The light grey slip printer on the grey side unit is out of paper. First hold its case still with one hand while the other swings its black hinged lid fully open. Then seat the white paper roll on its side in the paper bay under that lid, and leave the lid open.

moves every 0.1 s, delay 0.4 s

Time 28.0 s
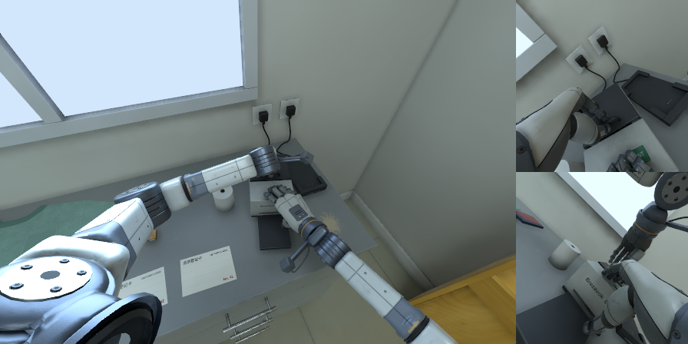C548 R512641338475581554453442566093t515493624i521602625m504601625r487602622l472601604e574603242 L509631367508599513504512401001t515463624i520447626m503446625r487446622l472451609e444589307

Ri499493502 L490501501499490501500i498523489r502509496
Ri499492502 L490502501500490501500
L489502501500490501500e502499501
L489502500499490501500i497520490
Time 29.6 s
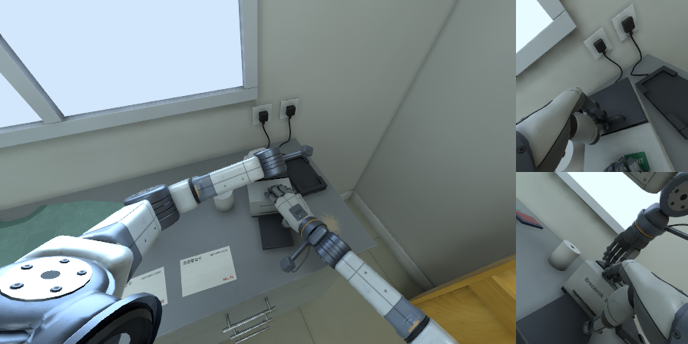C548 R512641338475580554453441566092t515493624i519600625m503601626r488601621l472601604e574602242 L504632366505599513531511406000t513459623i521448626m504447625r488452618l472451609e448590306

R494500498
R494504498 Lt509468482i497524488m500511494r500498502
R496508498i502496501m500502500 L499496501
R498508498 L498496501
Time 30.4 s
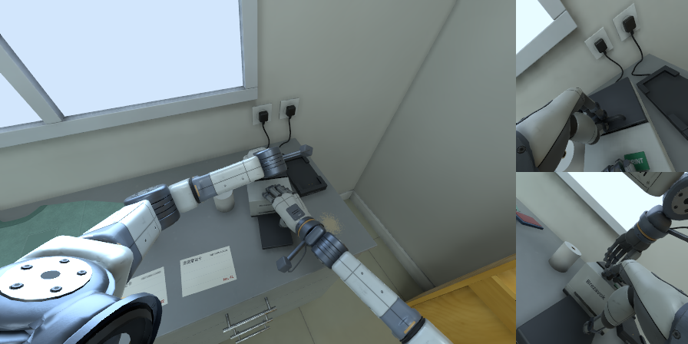C548 R511641338475581554454441566092t515493624i520600626m504600625r488601621l472601604e572603242 L504632367505599513532511406000t513458623i522448626m503447625r488452620l472451609e448590306

R499506499 L494497500
R499505500i502493502 L494497500t510468483i497525487
Rm499498500 L493497500
R500505500i501492502 L493497500
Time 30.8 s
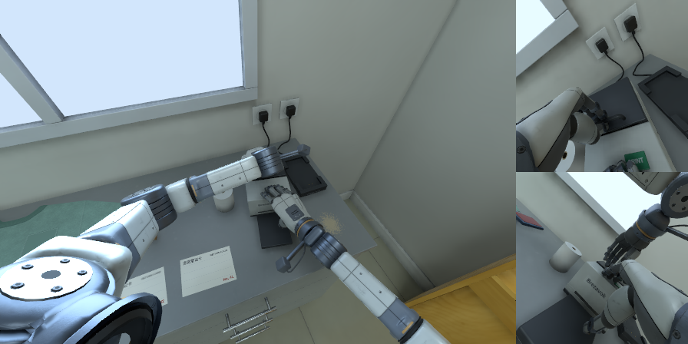C548 R510641338475580554454441566094t515493624i521602625m504602625r488601621l472601604e572604242 L503632367505599514531511406000t513458623i522448626m503447625r488452620l472451609e447590306

Rm499497500 L493497501t511469483m502512493r500497502
R500506499m499497501 L493497501
Ri500492502m499497501 L493497501
R501506499i500491502m500496501 L496497501
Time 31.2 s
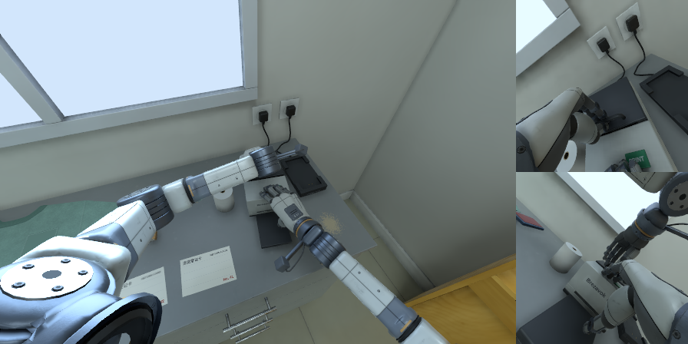C548 R509641338475580554453441566095t515493624i522602625m504603625r488602621l472601604e571604242 L501632367506599514531511406000t513458623i521447626m503447625r488452620l472451609e445590306

L499497501r500501500
Lr500504498
Rm500495500
hold
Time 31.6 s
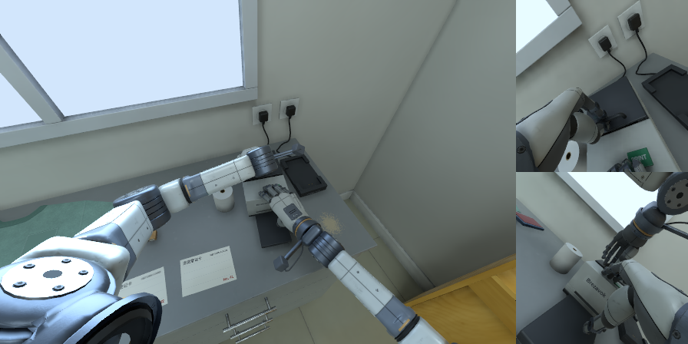C548 R509641338475580554453441566095t515493624i522602625m504603625r488602621l472601604e571604243 L499632367505599513531511406000t516458623i521447626m507448625r488450621l472451609e444590306

Ri500490503m500495501
hold
R501505498m500495501 L500496499501500500500
Ri500490502
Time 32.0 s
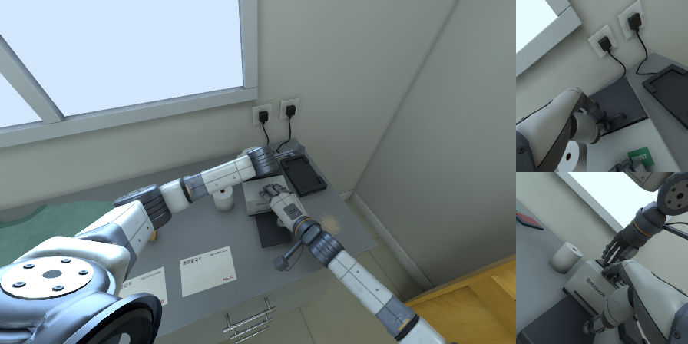C548 R509641339475580554453441566094t515493624i521602625m504602625r488602621l472601604e571604243 L499632367505599513531511406000t516458623i521447626m507448625r488453620l472451609e444590306

R501502498 L501497499
R501498498 L501498500
R499496500 L501498500
R496495502m501501500
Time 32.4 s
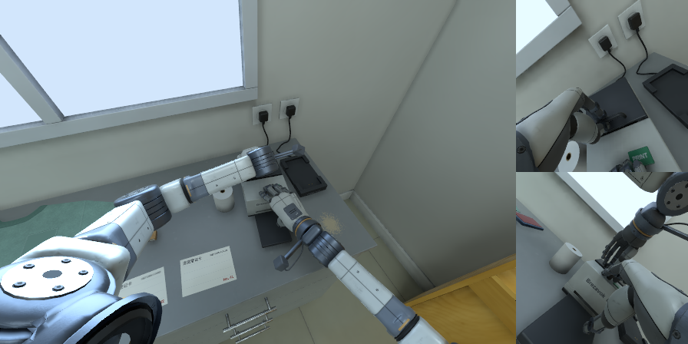C548 R509641339475580554454441566093t515493624i521601626m504601626r488601621l472601604e571604243 L499633367504599514531512406000t516458623i521447626m507448624r488453620l472451609e444590305

R494498503i500496500m500503499 L500499500500502500500
R493501503i501499499m500504499 L500498500500504500500
R496504503i501502499 L500498500501505499500
R498507501i501504499 L500498500501506499500
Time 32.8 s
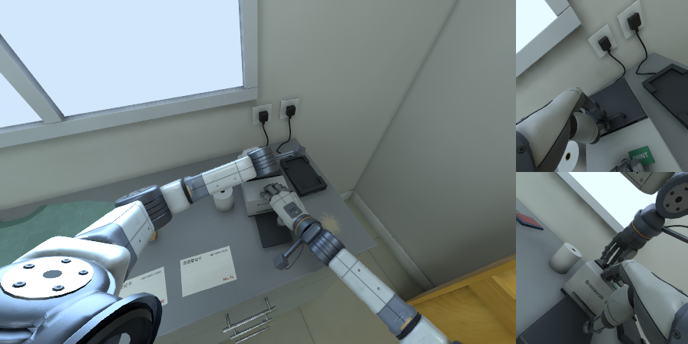C548 R509640339476581553453442567088t515493624i521596627m504597626r488601621l472601604e571603243 L500633368504599514531512406000t516459623i521447626m507448624r488453620l472451609e445590306

R500508500i501504500 L500498500500506500500
R500508500i501503500 L500498499500506500500i497527486r500501500
R500507500i501501500 L500498499
hold
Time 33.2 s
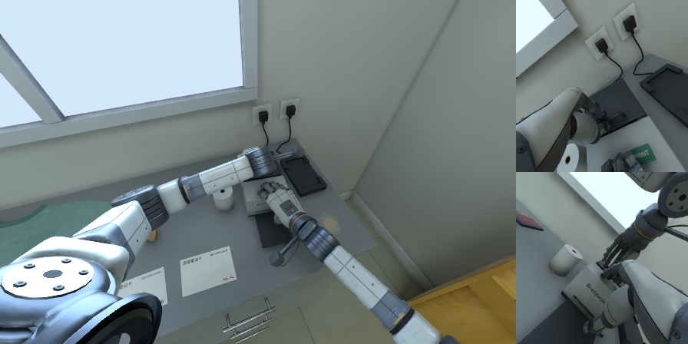C548 R507640340475581553453442567090t515493624i521595626m504601625r488601621l472601604e569603245 L500633368505599514526512404000t516458623i521447626m507449624r488454619l472451609e443590305

Ri500498501 L500498498500501500500
L500498498
Ri500496502m500498501 Lt508467481i496528485r501501500
R500506500 L500498499500501499500t508466480i496529484m498511494
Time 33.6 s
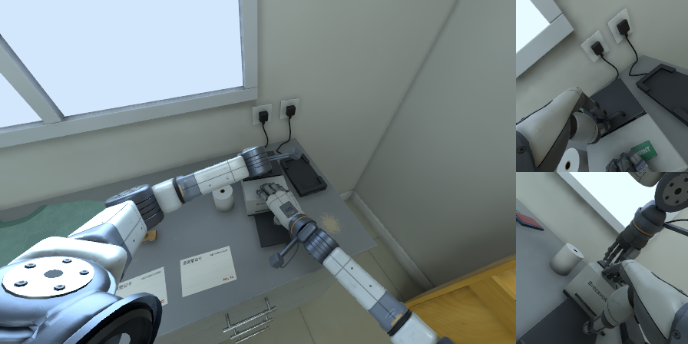C548 R506641340475581554453441566094t515493624i521602625m504602625r488601621l472601604e569604245 L500633368506599513520512403000t517458623i522447626m507449624r488454619l472451609e441589305

R500508500i500495501m500497501 L500498500501502498500t508465479i496530484
R501510499i501494501 L499497501500502498500r500501499
R501511499 L499495501499502497500
R501511499i501492502m501495501 L499493502499502498500
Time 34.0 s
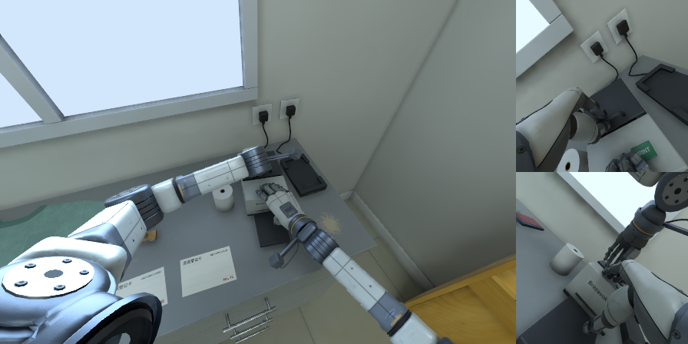C548 R506641340475580554453441566095t515493624i521603625m504603625r488601621l472601604e568604244 L500633368506599513519512403000t517458623i522447626m507449624r488455620l472451609e441589305

L499491503498501498500
Ri501490503m501493501 L500488503497500498500
Ri500489503m501492501 L500486504497500498500
Ri501488503m501491501 L498492502495501500500i496531482m498510494
